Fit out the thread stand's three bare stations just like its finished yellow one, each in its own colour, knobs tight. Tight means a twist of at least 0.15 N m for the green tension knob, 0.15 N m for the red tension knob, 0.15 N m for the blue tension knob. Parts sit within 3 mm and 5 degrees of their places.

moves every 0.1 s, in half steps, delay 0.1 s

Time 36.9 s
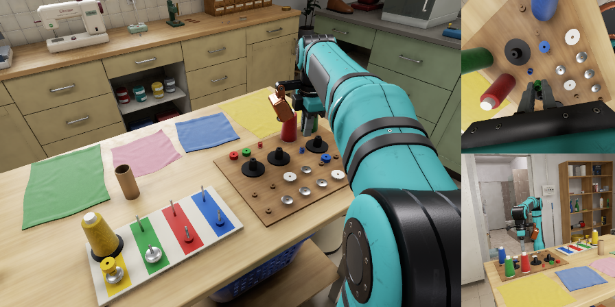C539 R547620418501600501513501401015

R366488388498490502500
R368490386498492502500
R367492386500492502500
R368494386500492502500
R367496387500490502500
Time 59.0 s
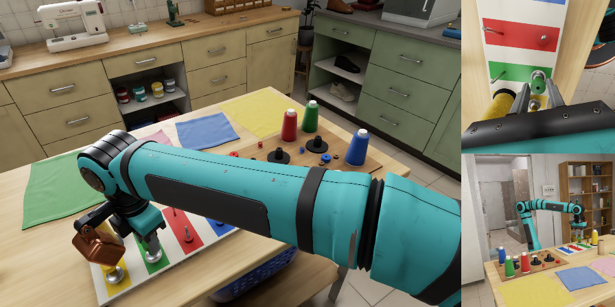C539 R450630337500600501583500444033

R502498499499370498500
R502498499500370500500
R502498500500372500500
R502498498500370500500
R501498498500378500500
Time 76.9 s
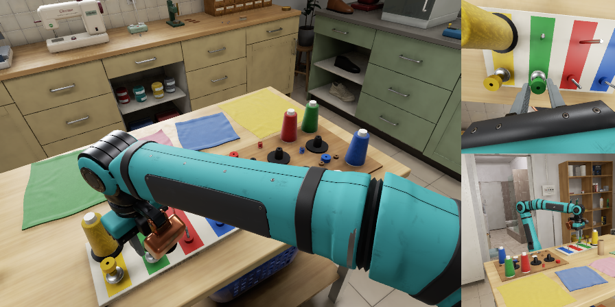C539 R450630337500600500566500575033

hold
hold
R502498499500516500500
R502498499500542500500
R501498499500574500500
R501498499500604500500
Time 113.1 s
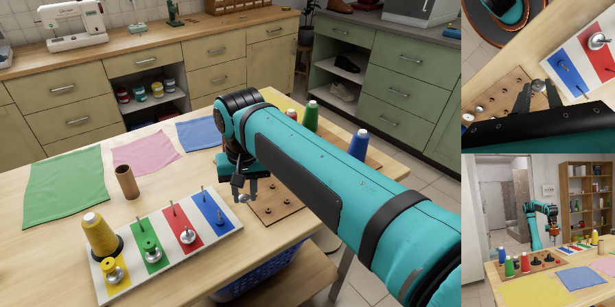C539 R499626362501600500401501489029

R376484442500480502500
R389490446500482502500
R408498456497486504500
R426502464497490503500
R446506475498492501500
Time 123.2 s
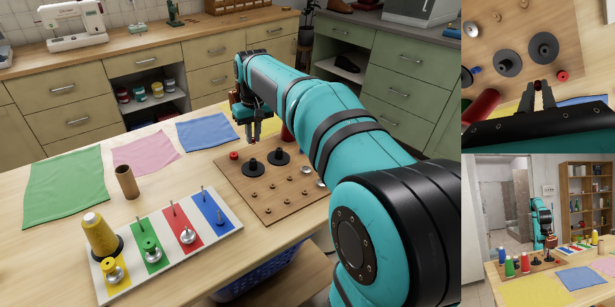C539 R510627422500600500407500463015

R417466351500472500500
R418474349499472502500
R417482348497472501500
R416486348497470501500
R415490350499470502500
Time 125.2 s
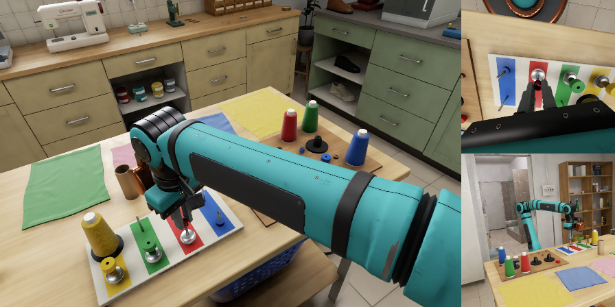C539 R468626348500600500436500423015

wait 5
R503498500
hold
hold
hold
hold
R502502499
R500508500
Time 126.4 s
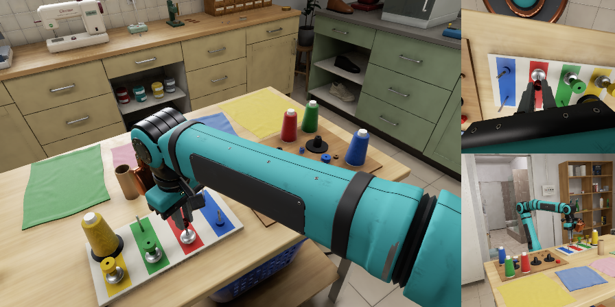C539 R468627348500600500436500423015

R500512500
R502512499
R503512497
R503512497
R502512499
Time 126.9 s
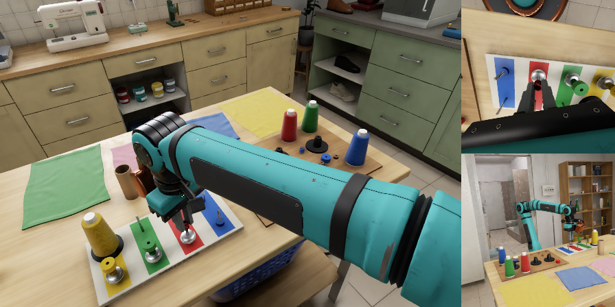C539 R468629348500600500436500423015

R500512500
R502512499
R502512499
R502512499
R502512499
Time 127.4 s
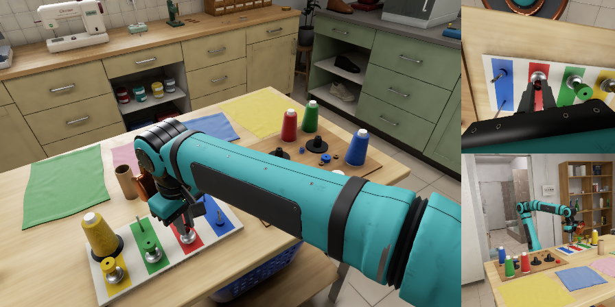C539 R468632348500600500436500423015

R502512499
R502512499
hold
hold
hold
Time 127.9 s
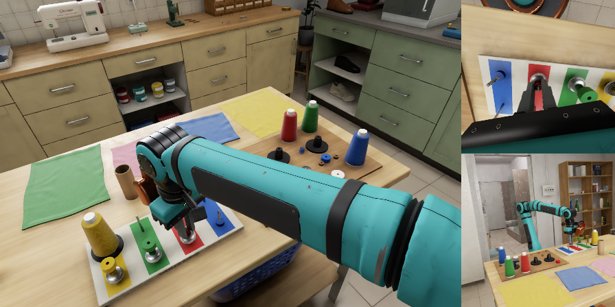C539 R468635348500600500436500423015

R502500499500500500525
hold
hold
hold
R502490499
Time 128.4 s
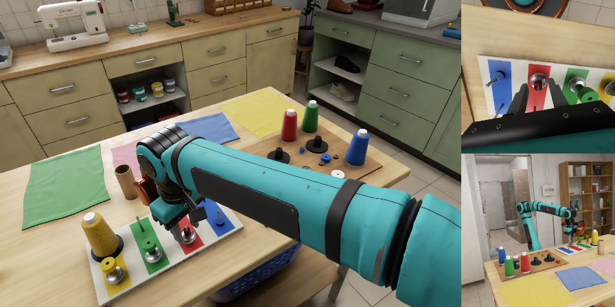C539 R468635348500600500436500423040

R502474499
R506454513500492500500
R516434538500478500500
R530432576500458500500
R543440610500438500500
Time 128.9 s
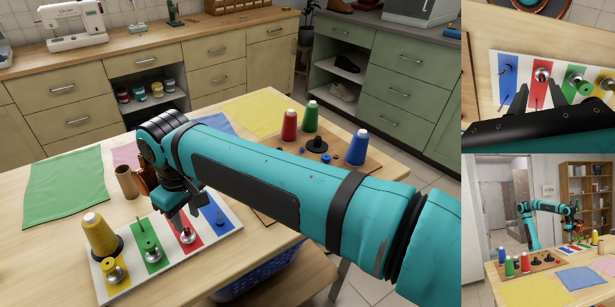C539 R469627352500600500442500418040

R553460635500424500500
R558478648502416499500
R561494654502414499500
R563506655501414498500
R562516654502414498500
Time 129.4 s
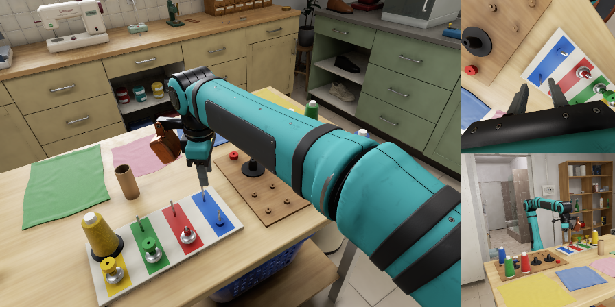C539 R480621381499600500495500400040

R562524655502414498500
R558530648502416498500
R554536635502424499500
R545538612501436498500
R535538586501452498500
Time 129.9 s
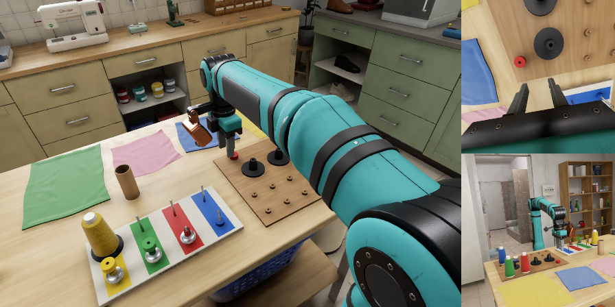C539 R492627413499600500552500415040

R524534557501468498500
R512530533503480500500
R507524514
R502520504
R500516500
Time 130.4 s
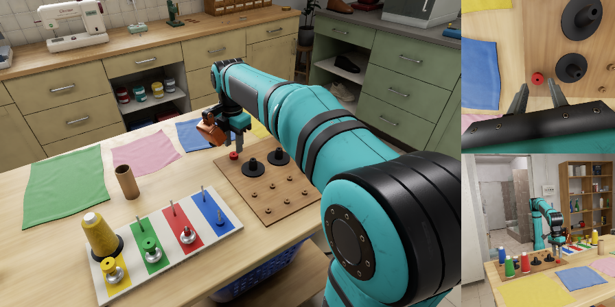C539 R496634423500600500568500427040

R500512500
hold
hold
R500498497
hold
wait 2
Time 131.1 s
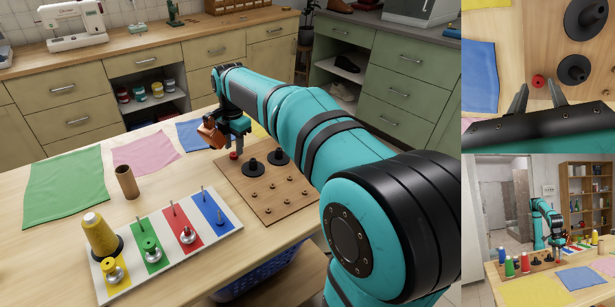C539 R496636423500600500568500427040

hold
hold
R498496496
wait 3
R499510499
R497522497
R497530497
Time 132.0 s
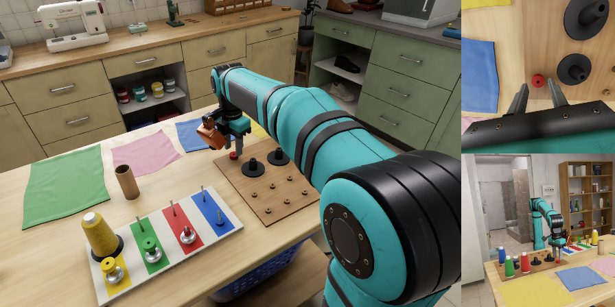C539 R496637423500600500568500427040

R498528496
R501518496
hold
hold
hold
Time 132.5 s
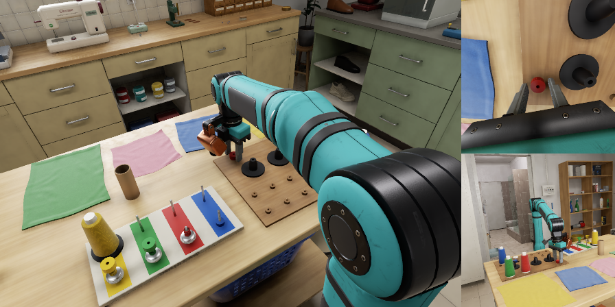C539 R496642423500600500568500427040

R500498497500500500479
hold
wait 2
R499496499
R500482497500498500500
R497464492500494500490
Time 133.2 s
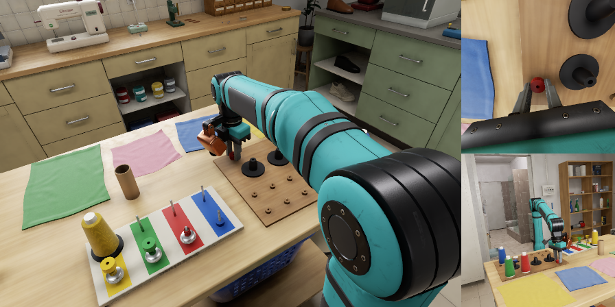C539 R495642423500600500568500427027

R488438464500480500500
R476422430500462500500
R461418392500444500500
R453426366500428500500
R446440351500420500500
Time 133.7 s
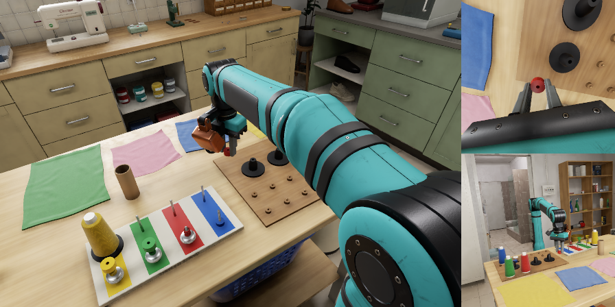C539 R491628411500600501584500445027

R446452344500414500500
R443462342498412501500
R443470339498412499500
R444480344498414500500
R449488352498420500500
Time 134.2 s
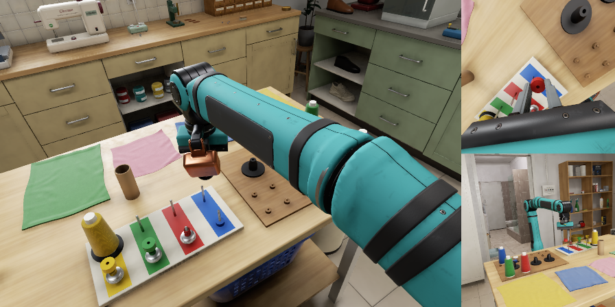C539 R479619378501600501600499506027

R455498372498428502500
R462504392498440501500
R471510415497452501500
R477516435498464499500
R485518453498474499500
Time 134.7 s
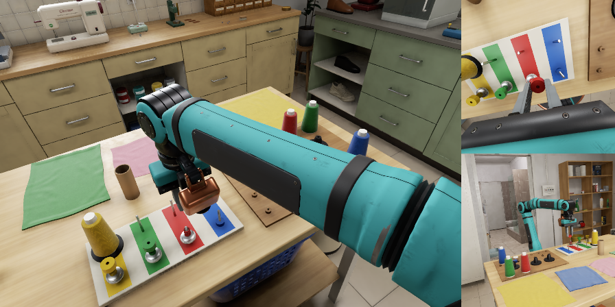C539 R470620354500600501587500550027

R489520468498482499500
R494518479499490502500
R496518488499494502500
R499518492
R501518496
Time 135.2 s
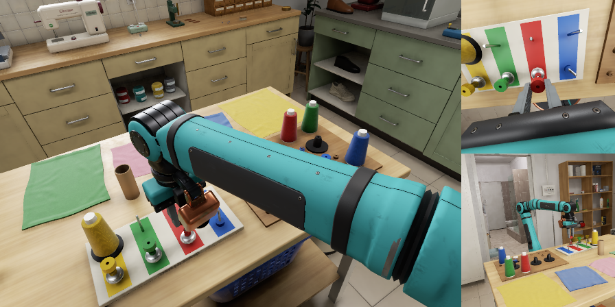C539 R468624348500600500581500559027

R502514497
R501508498
hold
R501500498
hold
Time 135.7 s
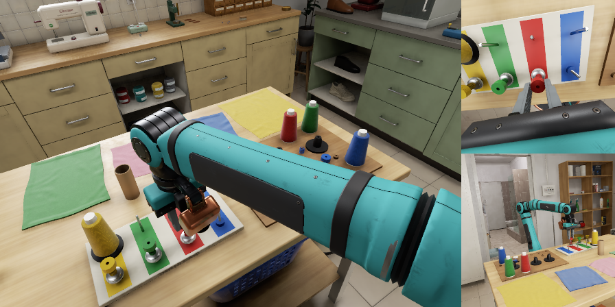C539 R468627348500600500580500560027

hold
hold
hold
hold
R503498500
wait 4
R502500497
R504502495
R504504495
R504508498
R503510500
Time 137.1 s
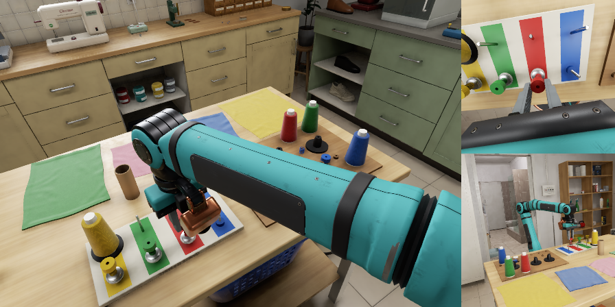C539 R468627348500600500580500559027

R501510498
R501506498
hold
hold
R501500498500528500500
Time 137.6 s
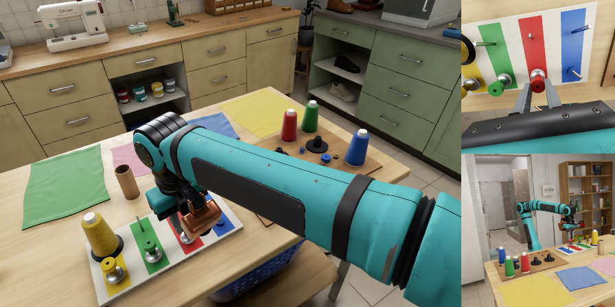C539 R468629348500600500580500560027

R501500498500558500500
R501500498500594500500
R501500498500616500500
R501500498500630500500
R500500498500634500500
